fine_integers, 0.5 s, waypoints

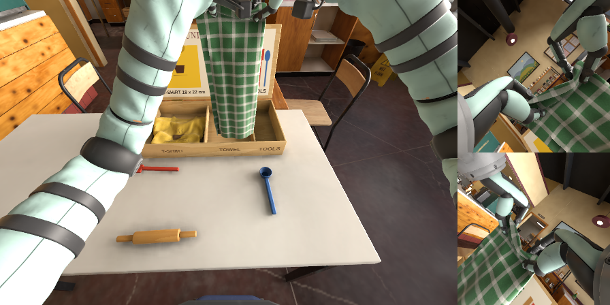R 659 -56 1203, 53 42 -73, 58 45 68, 0, tips 15 27 104, 21 40 105, 3 39 105. L 663 30 1211, 71 -6 -70, -70 5 -71, 0, tips 13 -26 104, 19 -37 104, 4 -37 104. Base. Head 0 36. Camera 198 0 1277, 66 0 -75, 0 -100 0
65939,-5619,120286,11704,23931,9420,0,1488,2700,10427,2133,3962,10475,331,3861,10541,66303,2974,121051,-16999,18321,-7728,0,1337,-2587,10442,1923,-3687,10367,361,-3667,10438,0,0,0,-14,6202

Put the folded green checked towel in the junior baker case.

65898,-5838,116173,11672,23919,9366,0,1356,3953,9988,1620,2991,10013,401,3321,10228,66259,3034,117037,-16992,18259,-7694,0,1409,-3949,10022,1596,-2956,9998,403,-3308,10233,17,-15,1,-14,6220
